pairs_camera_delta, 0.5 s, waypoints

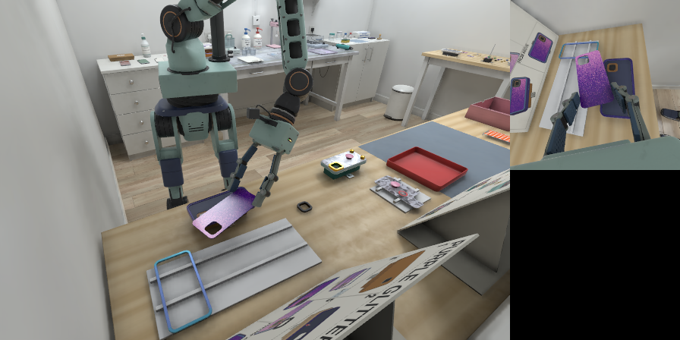R -21 51 631, -44 90 1, -73 -36 58, 72. Camera 498, 1 -82 -57

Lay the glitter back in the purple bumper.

position x=+17 y=-13 z=+28 rotation rx=+0.9 ry=+13.2 rz=+8.2 grip=-9
